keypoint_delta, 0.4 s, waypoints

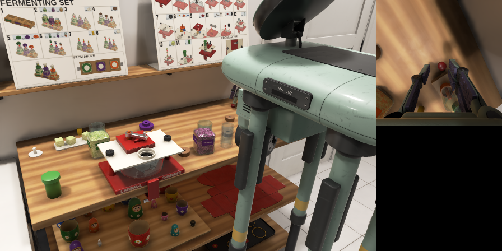R 269 578 1529, -21 97 13, 1 -13 99, 42. Base. Camera 632, 1 44 90, 100 -3 0

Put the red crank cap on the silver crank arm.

R506536512482496500481495500
